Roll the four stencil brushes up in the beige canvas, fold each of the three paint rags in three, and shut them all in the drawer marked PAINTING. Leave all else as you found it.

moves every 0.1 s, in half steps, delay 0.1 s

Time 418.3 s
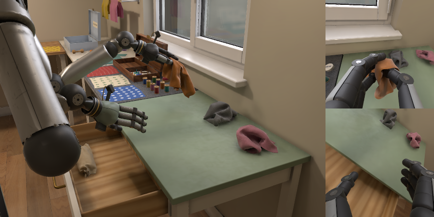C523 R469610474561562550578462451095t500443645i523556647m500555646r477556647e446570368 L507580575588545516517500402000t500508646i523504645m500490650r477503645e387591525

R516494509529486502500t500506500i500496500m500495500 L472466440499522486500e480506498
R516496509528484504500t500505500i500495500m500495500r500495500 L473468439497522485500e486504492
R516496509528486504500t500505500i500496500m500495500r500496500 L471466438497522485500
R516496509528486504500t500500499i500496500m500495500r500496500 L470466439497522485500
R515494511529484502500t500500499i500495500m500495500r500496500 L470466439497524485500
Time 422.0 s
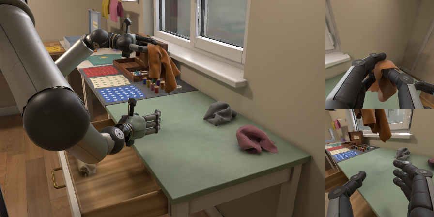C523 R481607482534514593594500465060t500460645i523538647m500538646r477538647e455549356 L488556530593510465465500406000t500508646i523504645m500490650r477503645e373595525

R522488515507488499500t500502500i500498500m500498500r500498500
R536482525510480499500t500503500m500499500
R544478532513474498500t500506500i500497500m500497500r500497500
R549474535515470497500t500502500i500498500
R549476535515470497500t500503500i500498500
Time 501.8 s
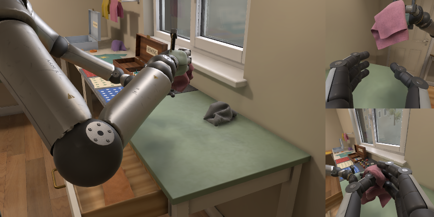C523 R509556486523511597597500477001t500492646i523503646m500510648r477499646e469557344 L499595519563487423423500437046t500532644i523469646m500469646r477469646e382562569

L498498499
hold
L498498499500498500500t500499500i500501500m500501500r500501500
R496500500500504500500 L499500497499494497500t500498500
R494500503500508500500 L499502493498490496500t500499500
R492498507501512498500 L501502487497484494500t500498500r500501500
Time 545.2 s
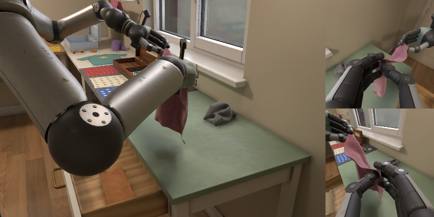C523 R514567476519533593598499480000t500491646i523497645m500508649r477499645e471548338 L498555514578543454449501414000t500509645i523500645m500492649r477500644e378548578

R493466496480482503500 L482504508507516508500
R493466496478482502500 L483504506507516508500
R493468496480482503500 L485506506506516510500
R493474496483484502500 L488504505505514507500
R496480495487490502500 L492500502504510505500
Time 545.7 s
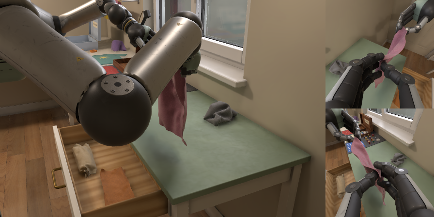C523 R512559474503549587600499497000t500491646i523497645m500508649r477499645e481540344 L493557516566552445436500423000t500509645i523500645m500492649r477500644e379543580

R497488498493494501500 L493500501
hold
hold
hold
hold
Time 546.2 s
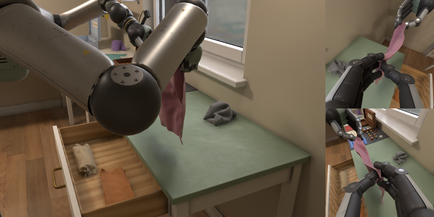C523 R512557474499553585600500501000t500491646i523497645m500508649r477499645e484537347 L493557516564553444434500425000t500509645i523500645m500492649r477500644e380542581

hold
hold
hold
hold
hold
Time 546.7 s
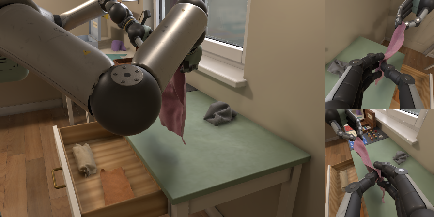C523 R512557474499553585600500501000t500491646i523497645m500508649r477499645e484537347 L493557516564553444434500425000t500509645i523500645m500492649r477500644e380542581

hold
hold
hold
B499500500
B491500500
B475500500
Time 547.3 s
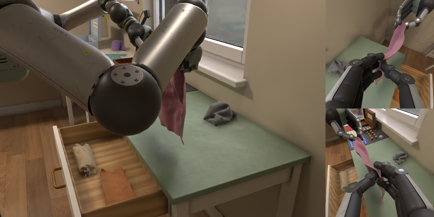C523 R512558474499553585600500501000t500491646i523497645m500508649r477499645e484537347 L493557516564553444434500425000t500509645i523500645m500492649r477500644e380542581

B460500500
B452500500
B452500500
B460500500
B476500500
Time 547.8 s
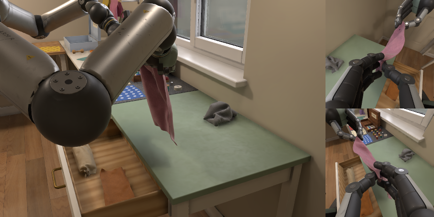C523 R492557465499553585600499501000t500491646i523497645m500508649r477499645e465537338 L473557507564553444434501425000t500509645i523500645m500492649r477500644e361542573

hold
hold
hold
hold
hold
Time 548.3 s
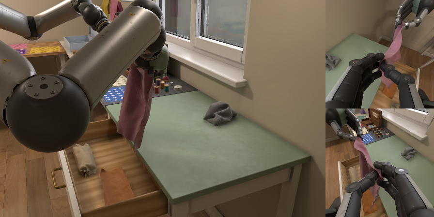C523 R489558464499553585600500501000t500491646i523497645m500508649r477499645e460538336 L470558506563553444434500425000t500509645i523500645m500492649r477500644e357542570

hold
L497498498
hold
hold
hold
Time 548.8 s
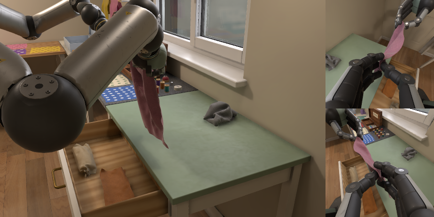C523 R488557463499553585600500501000t500491646i523497645m500508649r477499645e460537336 L469557505564553444434500425000t500509645i523500645m500492649r477500644e356542570

hold
hold
hold
hold
hold
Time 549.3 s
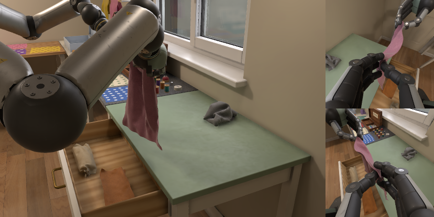C523 R488557463499553585600500501000t500491646i523497645m500508649r477499645e460537336 L469557505564553444434500425000t500509645i523500645m500492649r477500644e356542570

hold
hold
R491502495498498496500 L493502496503502499500
R487508490495498493500 L488508493507502499500
R482512487494496490500 L481512489513504498500
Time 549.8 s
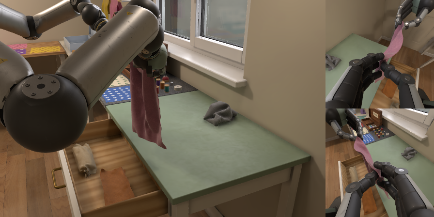C523 R487558463499554584600499502000t500491646i523497645m500508649r477499645e460537336 L468558505563554444433501425000t500509645i523500645m500492649r477500644e356542570

R477516484491494488500 L477516487517506498500
R476518482489494487500 L476518486517506498500
R473518483490494485500 L477518484517506498500
R475518483490496485500 L477518484517506498500
R475518483489496487500 L477516487517506498500
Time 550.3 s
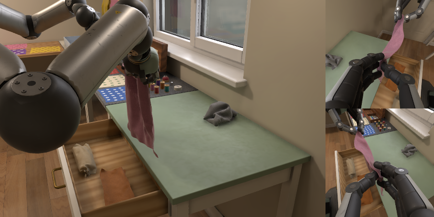C523 R482563459502560580599488507000t500491646i523497645m500508649r477499645e458536333 L463563502562560449430512430000t500509645i523500645m500492649r477500644e356541570

R475518483489494487500 L477518487517506498500
R475520483490494485500 L478520485517506498500
R479522484490494485500 L480522486517504498500
R481524485489494487500 L482524487517504498500
R484528488489496491500 L487528490517504503500
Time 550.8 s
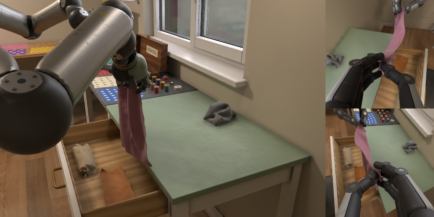C523 R476568454507567574596476513000t500491646i523497645m500508649r477499645e457535330 L458568498561567457427524436000t500509645i523500645m500492649r477500644e356542570

R489534491488498493500 L491532492515504506500
R493538492487498495500 L496536495512502507500
R495540493485500494500 L498540495512500507500
R497540494485500494500 L500542496512500507500
R497540494487498495500 L499540497512500507500
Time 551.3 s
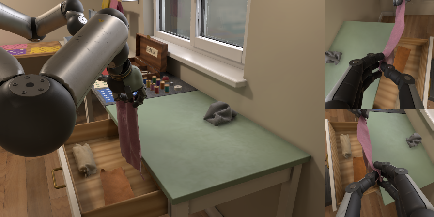C523 R474578452510575566594471519000t500491646i523497645m500508649r477499645e458537332 L456578497556575465424529442000t500509645i523500645m500492649r477500644e362544568

R497542494486500497500 L499540497514502508500
R497544494486500497500 L500542496514502508500
R498542495487500495500 L502542497512500507500
R497540494485498494500 L501540498512500507500e525500493
R496532495489498496500 L499532497510500506500e524488498
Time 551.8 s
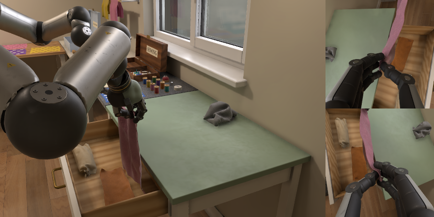C523 R474590450513582556592470524000t500491646i523497645m500508649r477499645e459541337 L457590496550582473422530446000t500509645i523500645m500492649r477500644e369547564

R498522496492500498500 L499522497507500504500e519488499
R497512498 L498512499
R498502499498500499500 L497502501502500501500
hold
hold
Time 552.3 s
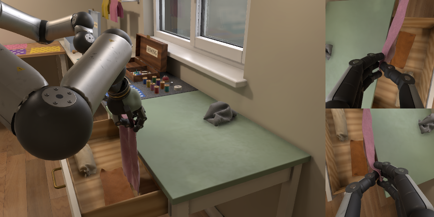C523 R474596449514585550591469526000t500491646i523497645m500508649r477499645e460543340 L457596496548585478421531448000t500509645i523500645m500492649r477500644e372546564

hold
hold
hold
hold
hold
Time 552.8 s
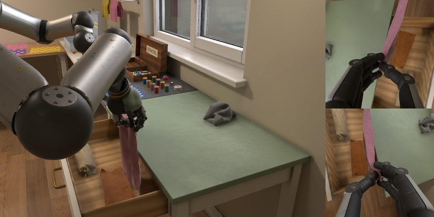C523 R474596449514585550591469526000t500491646i523497645m500508649r477499645e460543340 L457596496547585478421531448000t500509645i523500645m500492649r477500644e373545564

hold
hold
hold
hold
hold
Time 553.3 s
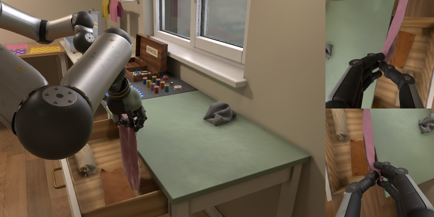C523 R474596449514585550591469526000t500491646i523497645m500508649r477499645e460543340 L457596496547585478421531448000t500509645i523500645m500492649r477500644e373545564

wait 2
R497504501 L498502499
R496512500 L498506499
R497518498498500499500 L498512499
R497522498 L497516498503500499500
R496522500498500499500 L494516499
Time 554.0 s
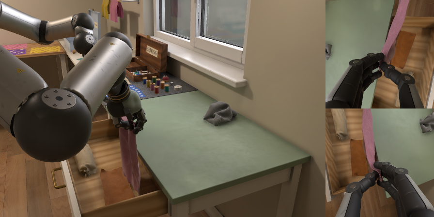C523 R474598449514586550591469527000t500491646i523497645m500508649r477499645e460544340 L457597496547585478420531448000t500509645i523500645m500492649r477500644e372546564

R492520498498500499500 L492514498502500501500
R487518495 L487514495
R482514492498500499500 L482512492502500501500
R478512490 L478512490
R475512491498500499500 L476512489502500501500
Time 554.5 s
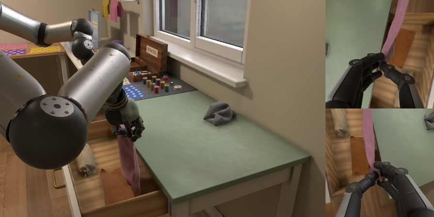C523 R472604448515586549591469527000t500491646i523497645m500508649r477499645e458546339 L455602495547586480420531448000t500509645i523500645m500492649r477500644e371548563

R475514491497502498500 L475512491503500502500
R475514491 L477512492
R475516491497500498500 L475516491504500500500
R475516491 L474516490
R474516492497500498500 L474516490503500502500
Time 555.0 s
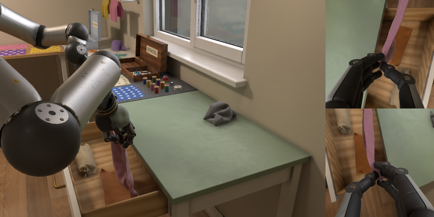C523 R465608445516587546591469527000t500491646i523497645m500508649r477499645e456548338 L449606492546587482420532449000t500509645i523500645m500492649r477500644e369551562

R474518490497500498500e497504498 L475518491
R473520491497500498500 L475520491502500501500
R475520491 L473522491503500502500
R473522491498500499500 L473522491
R474522490497500498500 L474520490502500501500
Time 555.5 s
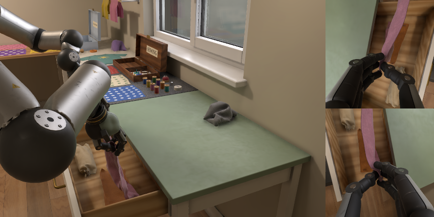C523 R459613443518588544590468528000t500491646i523497645m500508649r477499645e454550337 L442612490545588485420532450000t500509645i523500645m500492649r477500644e367554561

R474522492 L474520490502500501500
R474522492498500499500 L475522491503502502500
R474522490497500498500 L475522491
R474522490 L475522491503500499500
R479516493498500499500 L479518493
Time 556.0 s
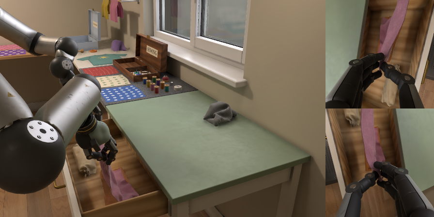C523 R452620440519589542590468529000t500491646i523497645m500508649r477499645e451553335 L436618487543589486419532451000t500509645i523500645m500492649r477500644e364557560

R485512494 L482512495502500501500
R492506498
hold
hold
hold
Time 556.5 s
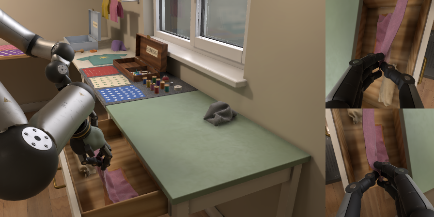C523 R449623439519589541590467529000t500491646i523497645m500508649r477499645e449555334 L432621486543589487419532452000t500509645i523500645m500492649r477500644e362559560

hold
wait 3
R505502503498500499500 L503504502
R512508507 L511508504503498499500
R522512510499500497500 L518512508
R528516511500500496500 L525516509504500498500e505498498
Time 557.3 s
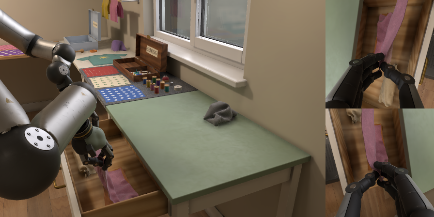C523 R450624440519589540590467529000t500491646i523497645m500508649r477499645e449555335 L434622487543589488419533451000t500509645i523500645m500492649r477500644e362559559

R530516512500502496500 L526518510504500498500
R530516512499502497500 L526518510504500498500
R532516513498500496500 L525518509
R532516513498500495500 L524518511504498498500
R532518513 L525516512
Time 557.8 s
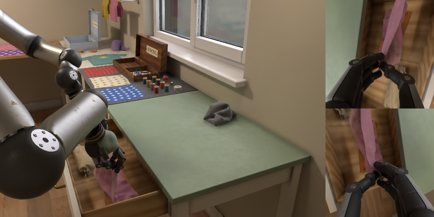C523 R459629443522589539589465529000t500491646i523497645m500508649r477499645e450557339 L441627490544589491420535452000t500509645i523500645m500492649r477500644e364560558

R530518512500502496500 L526516510504500498500
R530516512498502495500 L526516510504500498500
R530516512 L526518510504498498500
R532516513500500496500e508504518 L526518510
R532516513500500496500e509504517 L525518512504500498500
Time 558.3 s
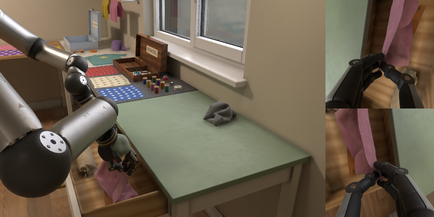C523 R468634447526589538588462529000t500491646i523497645m500508649r477499645e450560343 L449632493546589495421538452000t500509645i523500645m500492649r477500644e366562556

R532516513500502496500e508506518 L525518512504500498500
R528516511499502497500 L523518508504500498500
R518518508498500496500 L515518506
R507522504 L505520503503498499500
R497524498 L498522499
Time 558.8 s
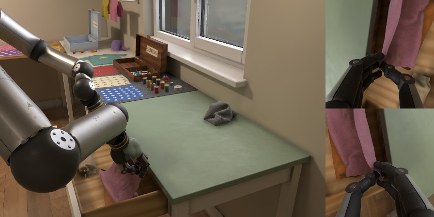C523 R476639451529588537587459529000t500491646i523497645m500508649r477499645e452562347 L456637496547588497421541453000t500509645i523500645m500492649r477500644e368563554

R493524496498500499500 L493524496
R489522496 L489522496503502499500e501500498
R487520495499500497500 L487520495
R483518493 L483518493
R478514490499502497500 L477518492
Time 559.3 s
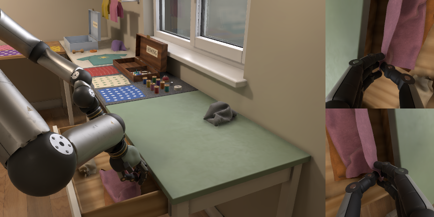C523 R475646450530588536586459529000t500491646i523497645m500508649r477499645e450564347 L454644495547588499422542454000t500509645i523500645m500492649r477500644e367564553

R475512491 L475514491503498499500
R475514491 L475514491
R478514490499500497500 L476516489
R476514489 L478516490501500498500
R477516492499500497500 L477516492504500498500
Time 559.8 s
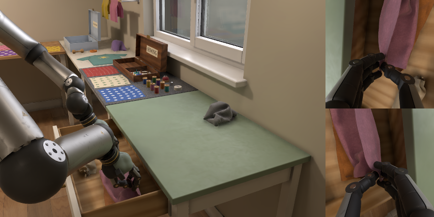C523 R469650448532588535586457529000t500491646i523497645m500508649r477499645e447565345 L448649492547588501422542454000t500509645i523500645m500492649r477500644e364566553

R479518493499500497500 L477518492
R482518492500500496500 L480520491504500498500
R480518491500500496500 L480522491
R480520491500502496500 L482520492502500497500
R482520492500502496500 L482520492502498497500e506502497
